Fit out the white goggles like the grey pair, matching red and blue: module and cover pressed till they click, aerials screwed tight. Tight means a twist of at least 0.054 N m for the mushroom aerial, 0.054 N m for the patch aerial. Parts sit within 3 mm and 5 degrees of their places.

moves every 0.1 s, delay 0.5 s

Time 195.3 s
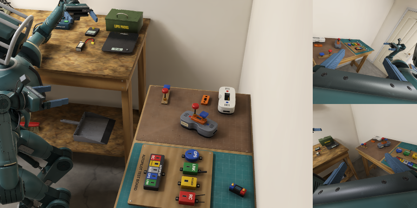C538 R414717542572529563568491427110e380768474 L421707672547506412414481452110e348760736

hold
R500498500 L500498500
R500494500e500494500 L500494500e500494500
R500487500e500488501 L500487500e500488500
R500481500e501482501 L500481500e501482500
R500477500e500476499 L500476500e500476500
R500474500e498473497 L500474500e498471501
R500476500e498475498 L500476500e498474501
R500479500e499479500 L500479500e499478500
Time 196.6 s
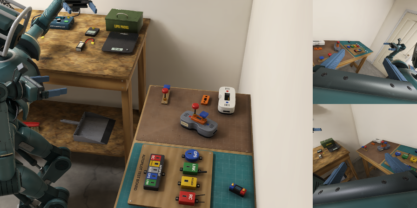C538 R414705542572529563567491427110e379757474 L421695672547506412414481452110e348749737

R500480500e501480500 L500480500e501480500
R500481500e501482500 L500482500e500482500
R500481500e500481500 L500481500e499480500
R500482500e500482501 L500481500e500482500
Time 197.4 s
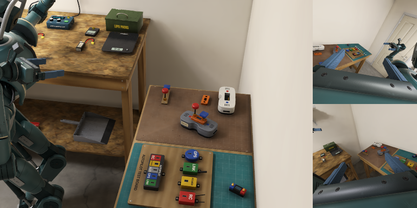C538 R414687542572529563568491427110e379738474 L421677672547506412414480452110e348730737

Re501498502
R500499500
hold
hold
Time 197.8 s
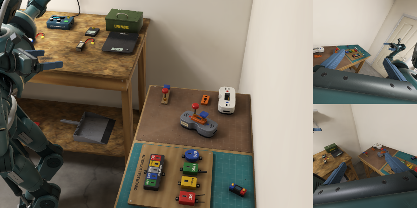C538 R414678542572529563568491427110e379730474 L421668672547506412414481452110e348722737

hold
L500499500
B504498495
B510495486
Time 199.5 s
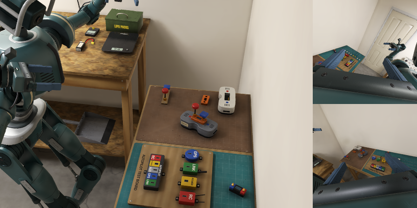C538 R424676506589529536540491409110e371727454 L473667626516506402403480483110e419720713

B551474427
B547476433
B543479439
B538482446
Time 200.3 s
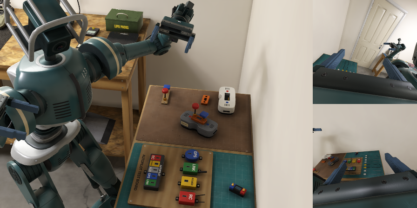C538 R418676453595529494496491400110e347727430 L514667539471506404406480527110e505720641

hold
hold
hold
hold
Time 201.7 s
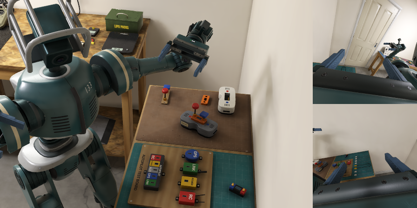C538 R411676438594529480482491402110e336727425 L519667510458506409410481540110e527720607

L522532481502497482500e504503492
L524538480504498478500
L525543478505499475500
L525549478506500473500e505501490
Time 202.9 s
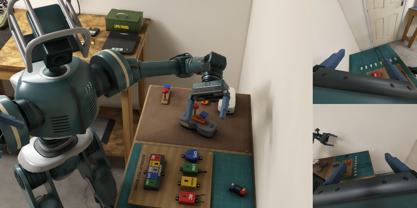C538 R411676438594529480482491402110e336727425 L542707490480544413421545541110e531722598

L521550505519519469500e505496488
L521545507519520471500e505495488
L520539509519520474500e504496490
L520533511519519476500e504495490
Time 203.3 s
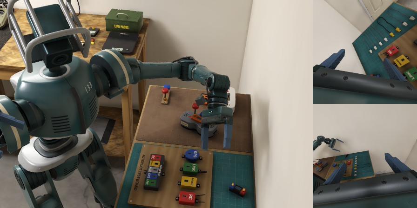C538 R411676438594529480482491402110e336727425 L551733485494568427459565564110e534722593

L518528512518518479500e503496492
L517523512517517482500e503496492
L515518511515514485500e503495492
L513514509513512487500e502497495
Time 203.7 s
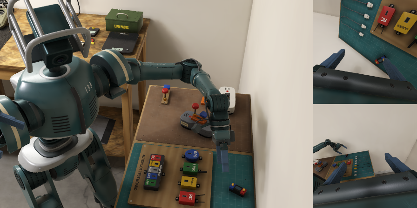C538 R411676438594529480482491402110e336727425 L561755487512584448509552585110e536721588

L510510507510509490500e501498497
L507507505507506494500e501498497
L504503503504504497500
hold
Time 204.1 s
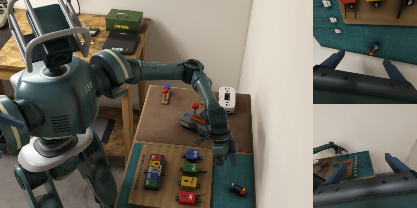C538 R411676438594529480482491402110e336727425 L569767492528590466545519587110e537719584

hold
hold
L504506498505499508460
L507511496511499516460
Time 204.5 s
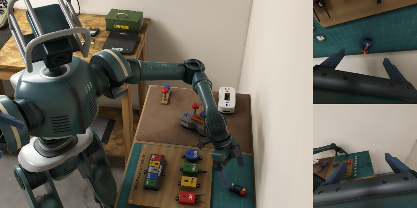C538 R411676438594529480482491402110e336727425 L573772495537589475558498581110e538718583

L509515493514499522460
L508518493514499523460
L505521495511500518460
L503522498507500511463
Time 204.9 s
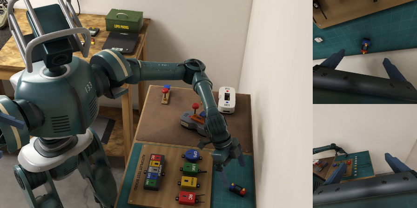C538 R411676438594529480482491402110e336727425 L574772495538589476559496580110e538718583

L503521500
L502518500501499501460
L501511501501500500460
L500504500500500500466
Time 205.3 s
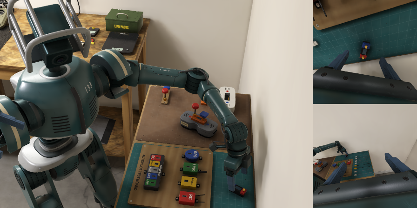C538 R411676438594529480482491402110e336727425 L577778493511599494559498581083e540719566

hold
hold
hold
hold
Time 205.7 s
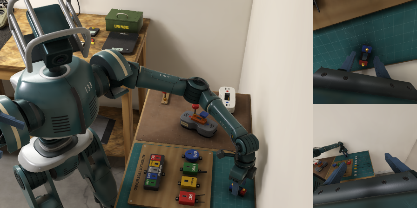C538 R411676438594529480482491402110e336727425 L578786492501600500559499581047e539722557

hold
L500494500
L499486502500499499500
L495475508499495498500
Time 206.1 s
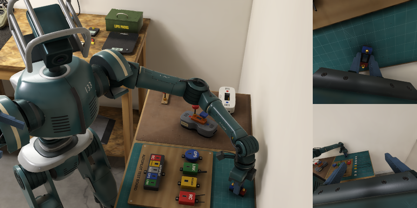C538 R411676438594529480482491402110e336727425 L578787492501600500559499581023e539723557

L490468518498491497500
L490467532496486494500
L494469544493482490500
L497474552491479487500
L499479555491477486500
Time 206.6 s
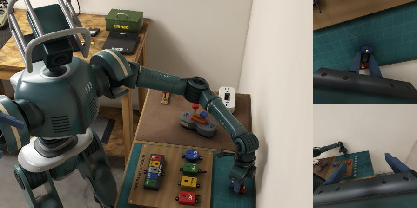C538 R411676438594529480482491402110e336727425 L577784493502600500558499582023e539722558

L502482557491475487500
L503485557491474488500
L503488558492473491500
L503490560493472494500
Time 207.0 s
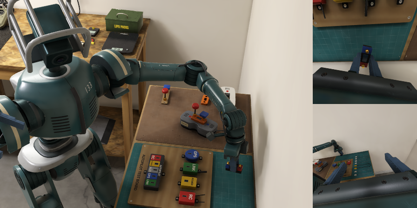C538 R411676438594529480482491402110e336727425 L574770508514599494538500592023e539716578

L503492560494472498500
L504493560494471500500
L504496560494471501500e470489526
L504498560494471501500e470491523
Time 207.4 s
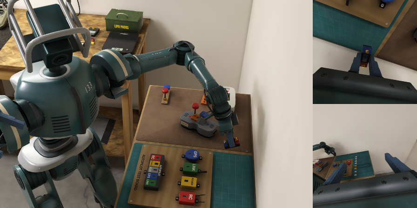C538 R411676438594529481482491402110e336727425 L575763532536593490503510599023e529710605

L505499561494471503500e473494519
L505501561494472506500e479494513
L505503560494473510500
L504506559494473513500
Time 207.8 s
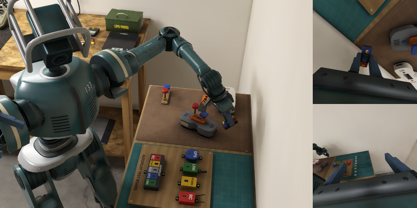C538 R411676438594529480482491402110e336727425 L576760558542591498462520590023e515703622

L505508557493475515500
L507510556493477515500
L509514555494479514500
L511517549495482511500
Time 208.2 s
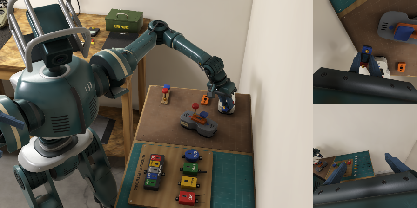C538 R411676438594529480482491402110e336727425 L578760584535594506427523565023e504700630

L511518538496487507500
L510516527498491504500
L508512516500495501500
L505507507501498500500
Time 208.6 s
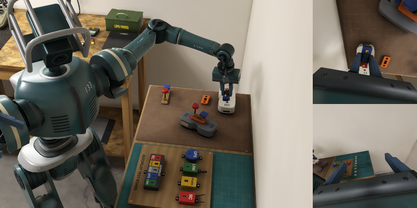C538 R411676438594529480482491402110e336728425 L580764609512599504406510532023e502699631

L502503503
L501501501
hold
hold
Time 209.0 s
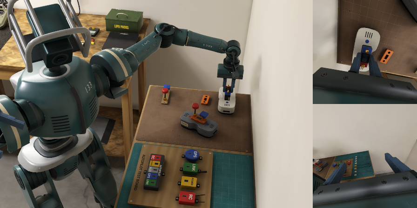C538 R411676438594529480482491402110e336728425 L585771624501600500401501514023e509701626

L499504500499500501500
L498508501499501501500
L498509501500501501500
L499507500500501501500
L500505500
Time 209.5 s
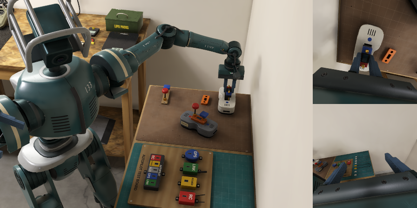C538 R411676438594529480482491402110e336727425 L586772625501600501401501513023e511702625

L500504500
L500504500
L500504500
hold
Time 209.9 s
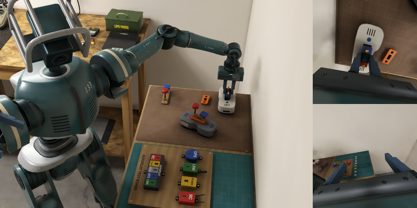C538 R411676438594529480482491402110e336727425 L585775625500600500401500514023e511702625

hold
hold
L500508500
L500514500
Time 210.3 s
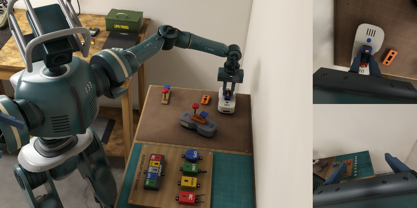C538 R411676438594529480482491402110e336727425 L585777625499600500401499515023e512703624

L500518500
L500522500
L500522500
L500518500
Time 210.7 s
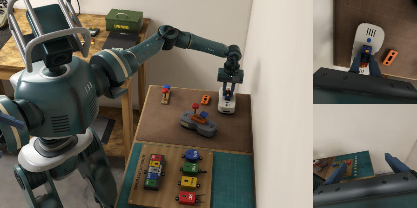C538 R411676438594529480482491402110e336727425 L585777625500600500401500515023e512703624

L500513500
L500507500e497504503
L500502500
L500498500
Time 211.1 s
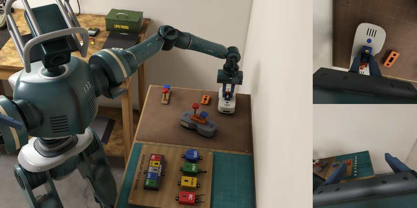C538 R410677437594529480482492402110e337728424 L585779625500600500401501514023e513703624

L500497500
hold
hold
hold
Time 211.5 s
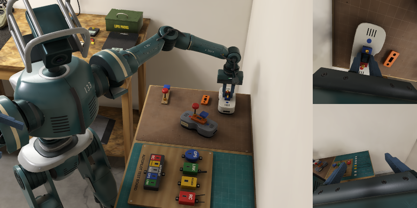C538 R411677438594529480482491402110e336728425 L585779625500600500401500514023e513704624

L500501500
L500503500500500500514
hold
hold
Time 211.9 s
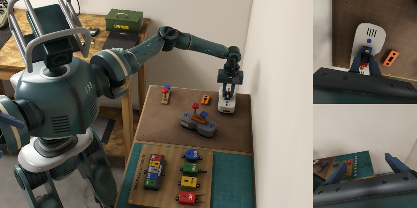C538 R411676438594529480482491402110e336727425 L585779625499600500401499515023e512704624

hold
L500499500500500500515
L500487500
L499472500500500499500
L496459501503500495500
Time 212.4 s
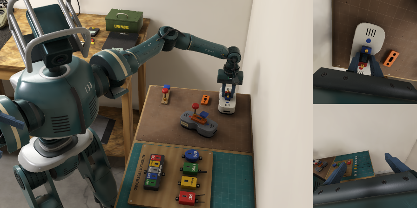C538 R411676438594529480482491402110e336727425 L585779625500600500401500515033e512704624

L493452503507500489500
L489452506511500482500
L486457507513500477500e449485524
L486467506511500478500
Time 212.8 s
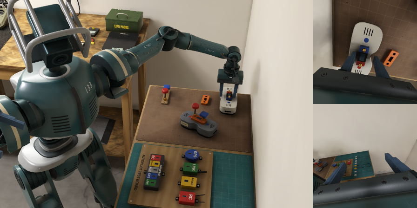C538 R411676438594529480482491402110e336727425 L585777625500600500401499515052e512704625

L490477503508500484500
L495488501505500491500
hold
L500500500
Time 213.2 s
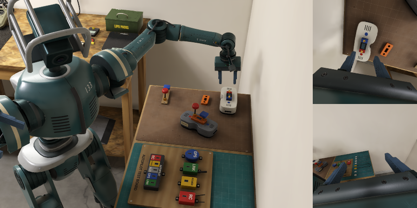C538 R411676438594529480482491402110e336727425 L582759626515598509402514515052e499698632

hold
B500500501
B499502509
B497506523
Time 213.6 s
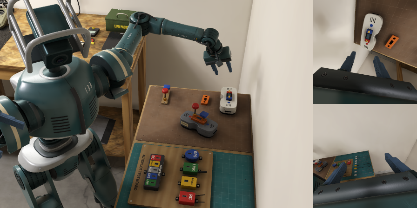C538 R411676438594529480482491402110e336727425 L578748628539590522408535519052e484694638

B495511540
B494515554
B493517564
B492518570
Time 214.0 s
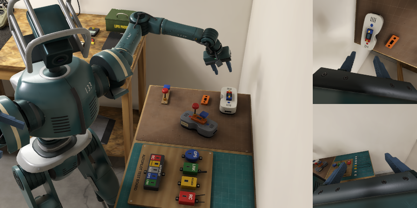C538 R411676438594529480482491402110e336727424 L578748628539589522408535518052e484694638

B492518571
B492517566
B493515558
B495512546
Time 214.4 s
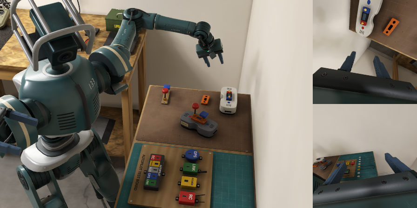C538 R423676442595529490493491401110e350727421 L569748649536590526407535509052e475694649

B497508530
B499504513
hold
hold
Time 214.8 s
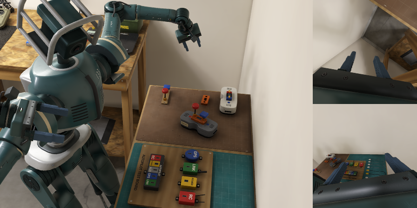C538 R444676454595529510513491401110e377727418 L545748686530590533407535490052e453694666

L500500500
hold
hold
L503504490498495498500
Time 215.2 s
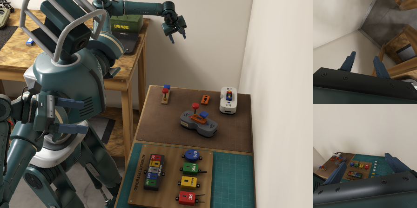C538 R453676461594529519523491403110e390727419 L531748702527590535408535481052e441694673

L507507478495488495500
L511510467492480491500
L512512461489473488500
L512511459486469486500e510509502
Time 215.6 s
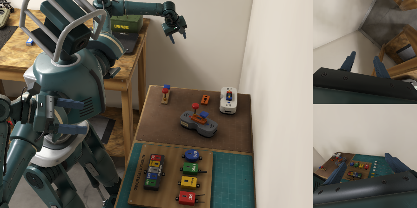C538 R453676461594529519522491403110e389727419 L531748701527590535408535481052e441694673

L510509462485468486500e509511502
L509508464485468487500e509511502
L509508466485467488500
L509508468484467488500
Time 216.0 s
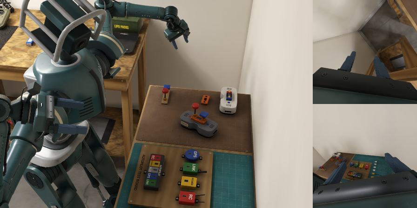C538 R453676461594529519522491403110e389727419 L535751691528590534419541459052e443695673

L508508468484467488500
L508507468484467489500
L509507469484466490500
L509508469484466491500e518510500
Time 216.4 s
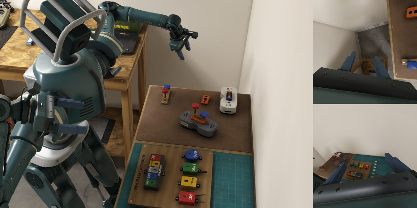C538 R453676461594529519522491403110e389727419 L539755675531590529456541420052e447699674

L509509469484467491500
L510510469483467490500
L511512468482467491500
L512514468482467492500
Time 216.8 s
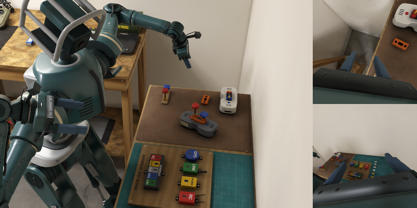C538 R453676461594529519522491403110e389727419 L543758661534591524506523403052e453701675

L514516468482467492500
L517522469483468492500
L519526472484471493500
L517525479488478495500
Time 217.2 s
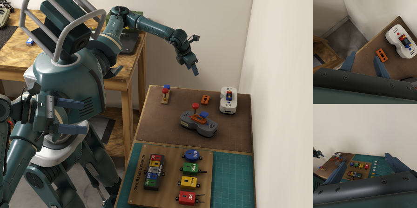C538 R453676461594529519522491403110e390727419 L547762648536591519553497415052e460704674

L513519488492485497500
L506511495496492499500
hold
L500500500
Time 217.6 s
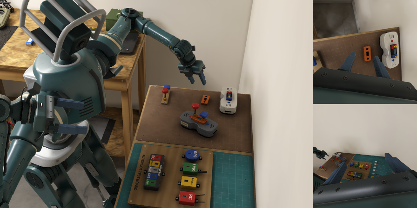C538 R453676461594529519522491403110e390727419 L554770634540591514583471452052e471706672

hold
L501500500500500501500
L503504501498500509500
L505508502495501518500
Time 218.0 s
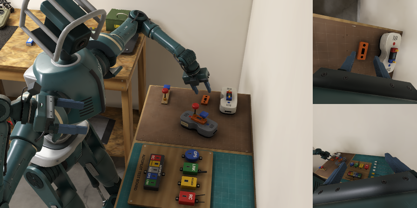C538 R453676461594529519522491403110e390727419 L558777630540591512589464472052e480707670

L507512502493502524500
L507515501492502525500
L505518500494501518500
L503519500497501510500
L501519500499500505500
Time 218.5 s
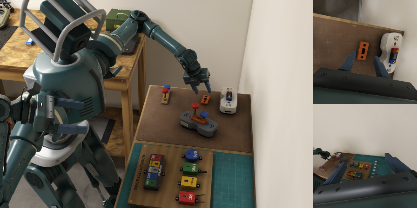C538 R453676461594529519522491403110e390727419 L558777630536593512591469472052e481707669

L500517500500500501468
L500510500
L499503500500500500500
L500500500
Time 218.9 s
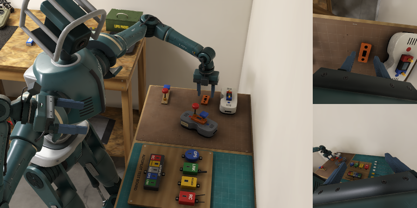C538 R453676461594529519522491403110e390727419 L561784631505600501596496472052e493709663

hold
hold
hold
hold
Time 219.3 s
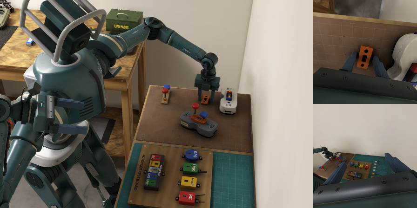C538 R453676461594529519522491403110e390727419 L561790631500600501596500471043e496711661

L500494500
L501486500500500499500
L506475499501499495500
L512466498503497491500
L524461496503495490500
L534463493501494492500
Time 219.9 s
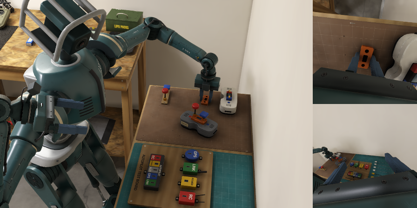C538 R453676461594529519522491403110e390727419 L561790631500600500596500471030e496711660

L540473490499494501500e532496477
L539484489497494509500e542495465
L530496490497496511500e536499464
L517505494498498507500
